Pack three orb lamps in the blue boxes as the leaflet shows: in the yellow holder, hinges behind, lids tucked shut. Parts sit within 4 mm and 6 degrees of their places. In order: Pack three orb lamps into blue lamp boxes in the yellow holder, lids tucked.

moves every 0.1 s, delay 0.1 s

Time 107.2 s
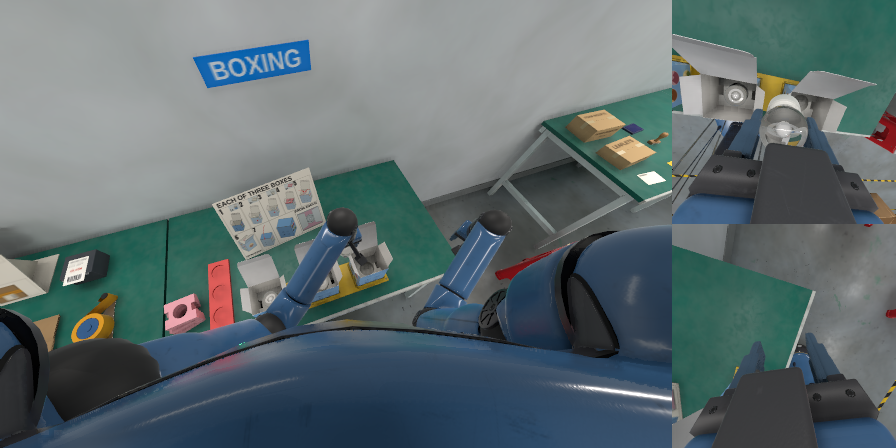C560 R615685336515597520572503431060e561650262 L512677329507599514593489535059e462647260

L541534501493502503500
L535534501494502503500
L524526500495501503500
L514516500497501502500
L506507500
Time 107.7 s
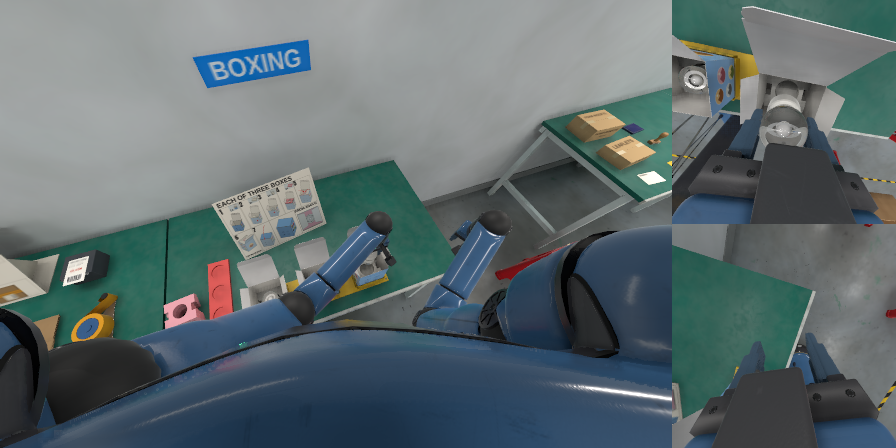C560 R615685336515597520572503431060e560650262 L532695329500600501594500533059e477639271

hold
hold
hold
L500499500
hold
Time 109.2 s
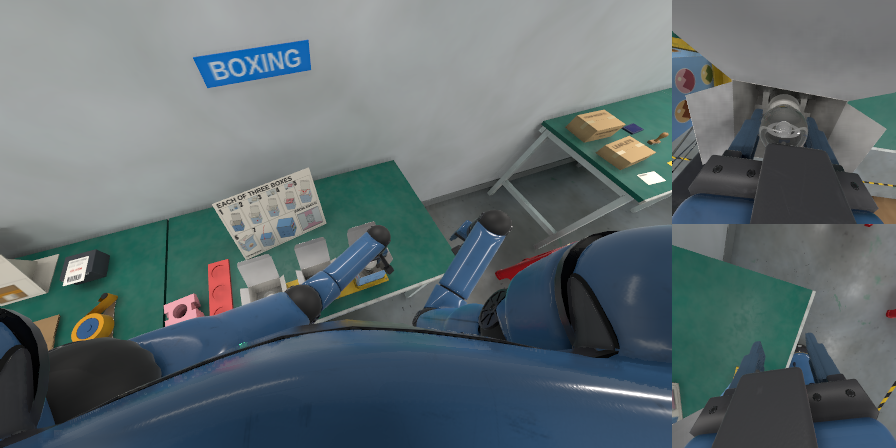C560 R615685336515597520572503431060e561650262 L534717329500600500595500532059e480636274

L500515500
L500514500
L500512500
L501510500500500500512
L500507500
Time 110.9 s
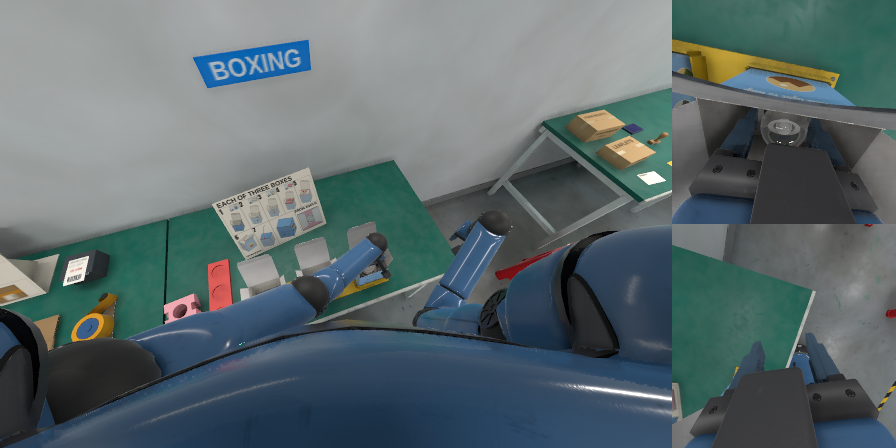C560 R615685336515597520572503431060e561650262 L534726329500600500595500532071e484632278

L499455500500500500460
L496448499500500500460
L491448498499500501460
L478454495499500502500
L463461492498499502462
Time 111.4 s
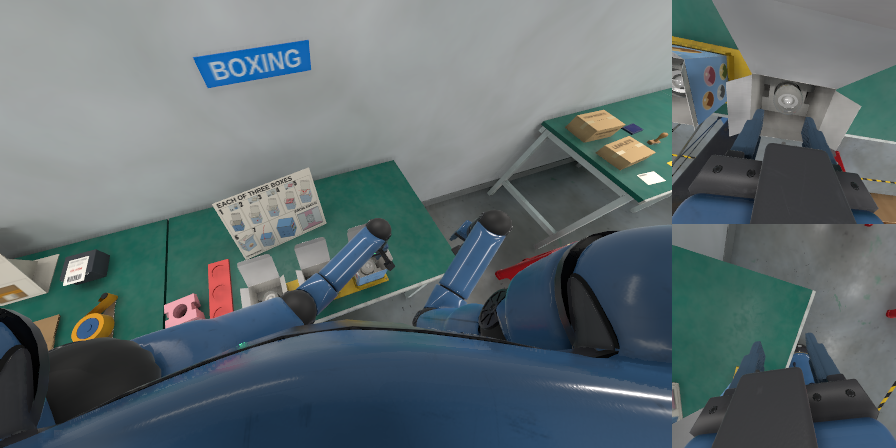C560 R615685336515597520572503431060e561650262 L531701328500600500595500532048e477639271

L452475488
L446486486
L442494485
L442498485
L443500485499499500500
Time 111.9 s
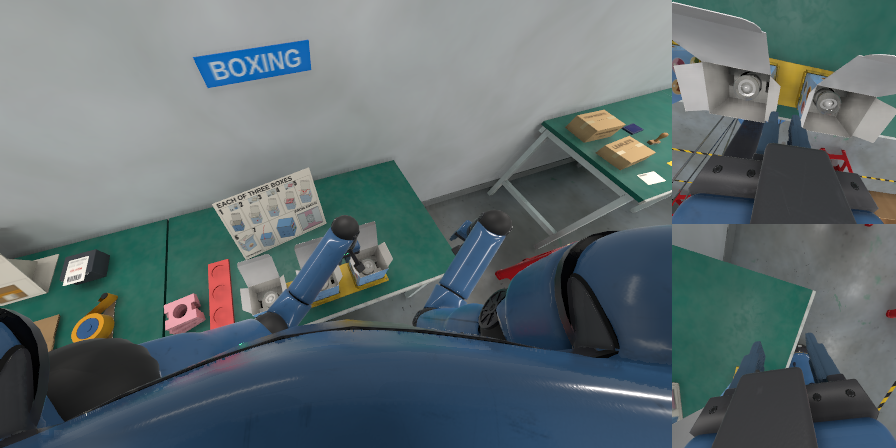C560 R615685336515597520572503431060e561650262 L504691321499600499594501533018e461647259

L444500486499499499500
L444501486
L443501485500500500500
L442501485500499499500
L442501486
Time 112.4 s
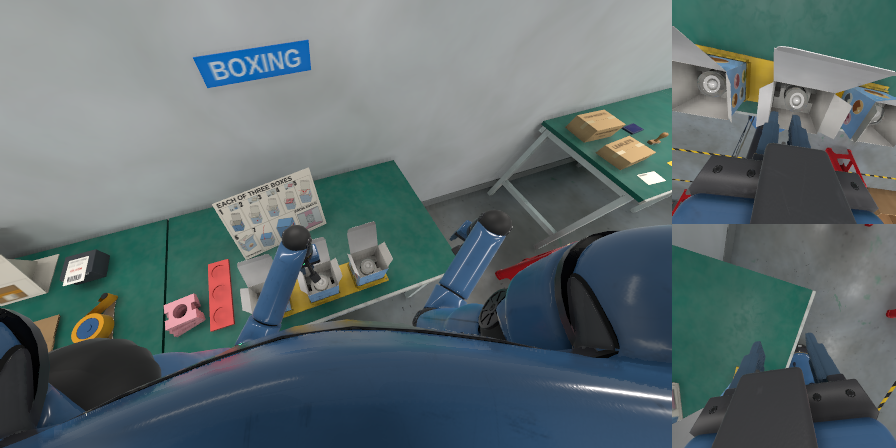C560 R615685336515597520572503431060e561650262 L473691313502600498594499534018e447651242

L443501485500499500500
L443501485
L443502486500500500500
L443502486500500499500
L443502486500499500500
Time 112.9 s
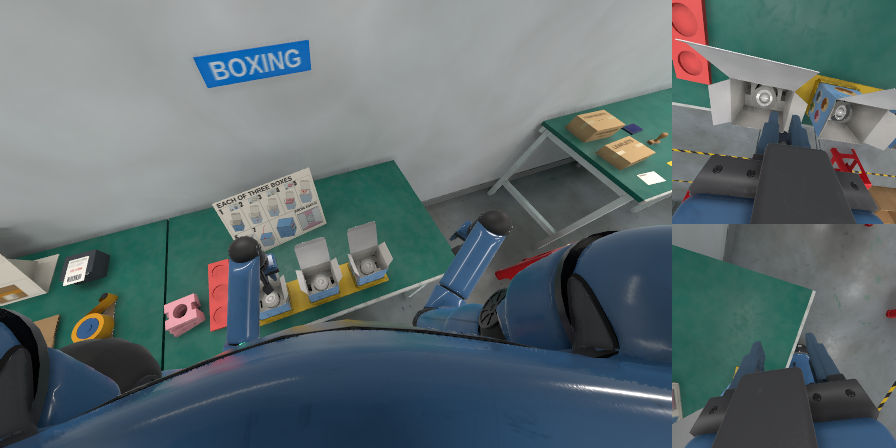C560 R615685336515597520572503431060e561650262 L441691305505600498594496535018e446651229

L442502485500499500500
L442503485500499500500
L442505486
L442507487500499501500
L442511488
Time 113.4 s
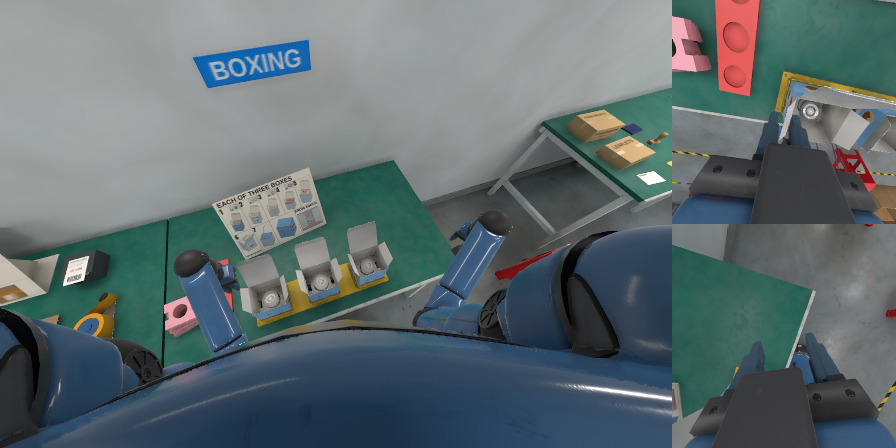C560 R615685336515597520572503431060e561650262 L410693297507600499593494536018e450651232

L443515488500499502500
L444519489
L445522489500499502500
L445523489500498503500
L445523490500498503500
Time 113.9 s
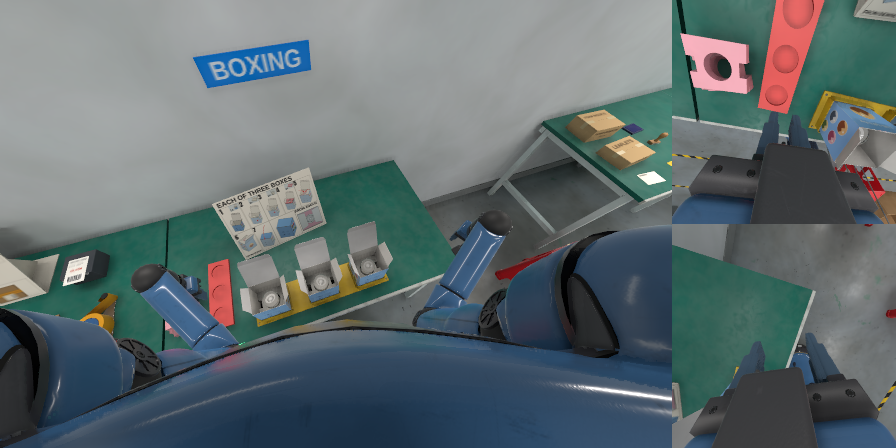C560 R615685336515597520572503431060e561650262 L380702291505600500592495538018e441651242

L446523490500499503500
L447523490500499503500
L452521491500499503500
L464515493
L477510495500499502500
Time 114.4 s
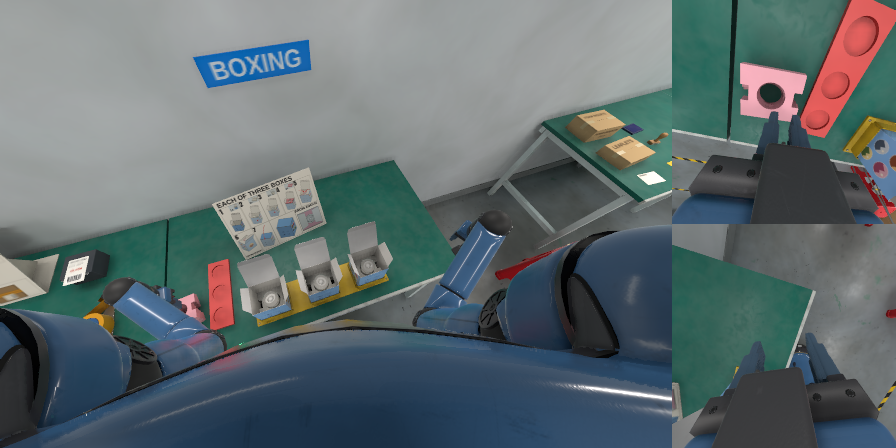C560 R615685336515597520572503431060e561650262 L353715286502600500592498540018e424648250

L489504498
hold
hold
hold
hold
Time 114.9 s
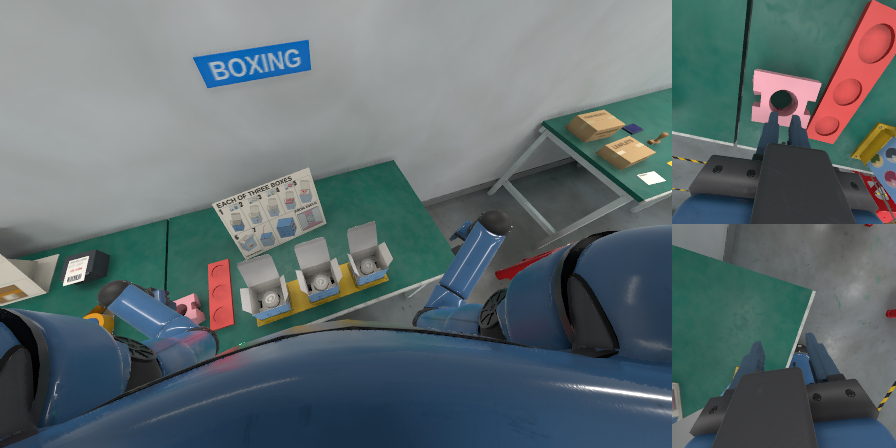C560 R615685336515597520572503431060e561650262 L349716286500600500591500541018e420646251

hold
L499509500
L499519499
L500527499
L500530500
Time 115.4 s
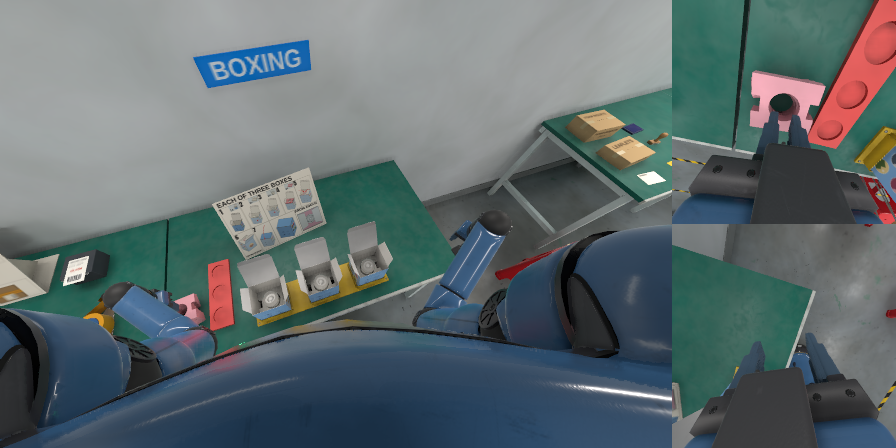C560 R615685336515597520572503431060e561650262 L349722285500600500591500541018e419646251

L500525500
L500518500500500500514
L500510500
L500503500
hold
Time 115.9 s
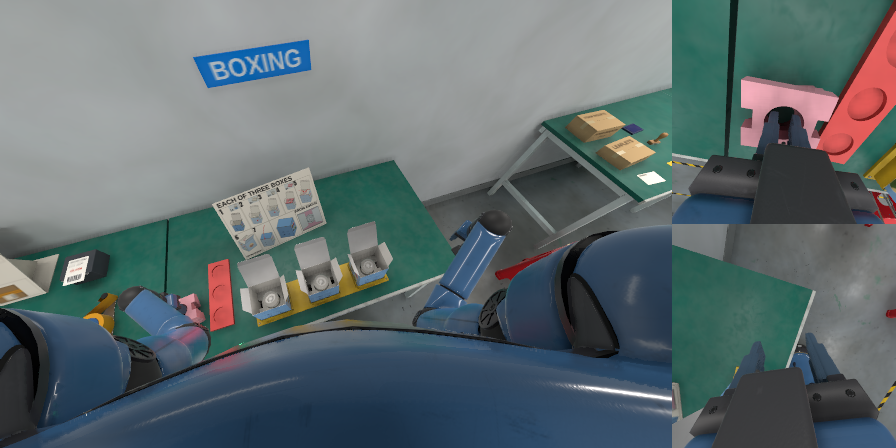C560 R615685336515597520572503431060e561650262 L349733285501600500591500541018e415644253

hold
hold
hold
hold
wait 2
L500494500500500500507
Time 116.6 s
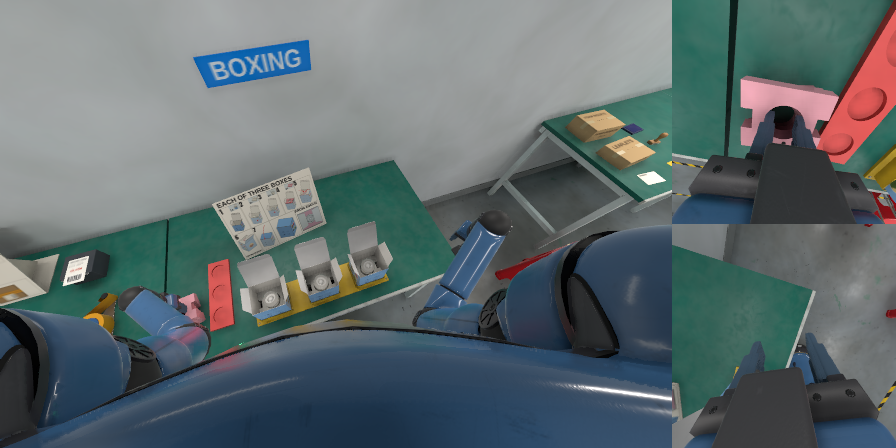C560 R615685336515597520572503431060e561650262 L349733285500600500591500541028e415645253

L501487500
L506478500499501501500
L512471500499501502500
L519469501499502502500
L524472501498503502500
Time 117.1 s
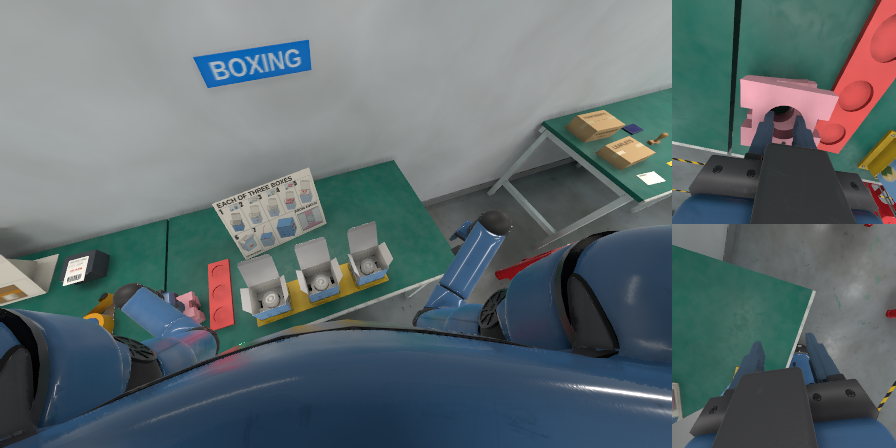C560 R615685336515597520572503431060e561650262 L351723285499600499592501540029e422647251

L520480501498503502500
L512488501
L505495500
hold
hold
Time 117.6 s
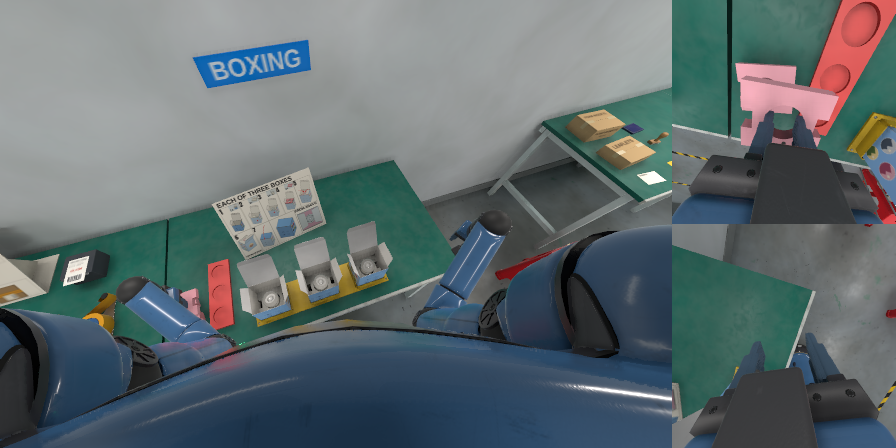C560 R615685336515597520572503431060e560650262 L359714286496600497593505537029e430649247

hold
hold
L506495500499501501500
L514489501499502502500
L525481502498503503500
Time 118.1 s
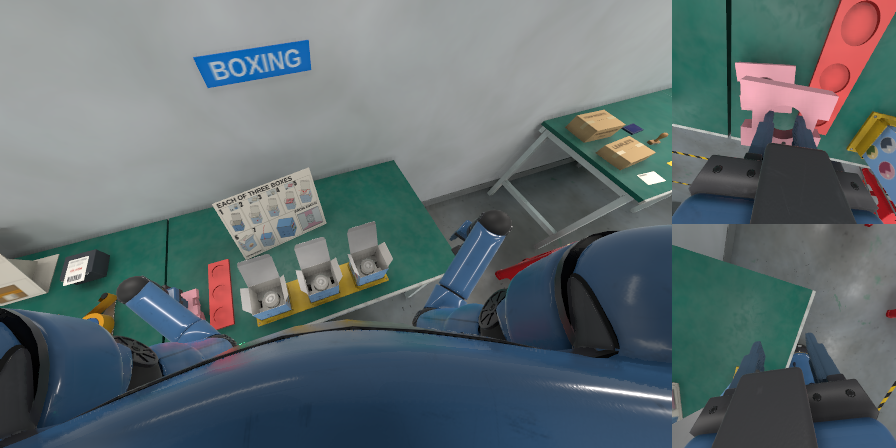C560 R615685336515597520572503431060e561650262 L360714286496600497593505537029e432649247

L535474502497505504500
L542470502497506504500
L545469502497506504500
L546469503496505504500
L547471503497505504500
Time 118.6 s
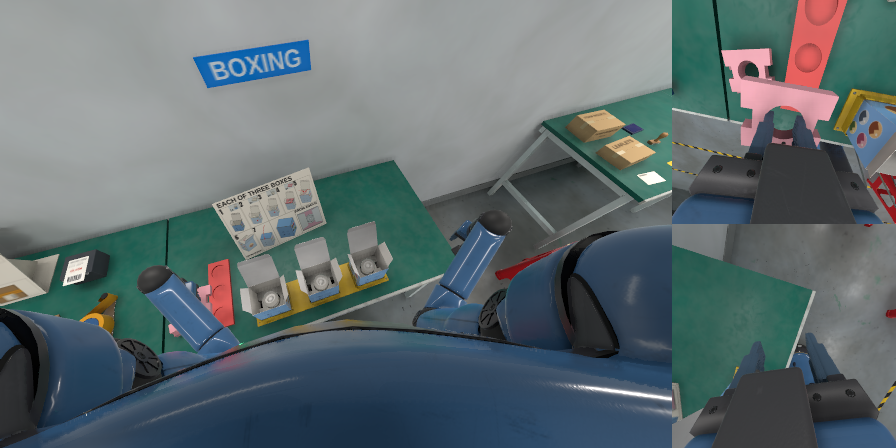C560 R615685336515597520572503431060e561650262 L380699287487599493595514527029e446651238

L549474504498505504500
L550478506499505503500
L553485508502504501500
L555493510504502500500
L556499513505501498500
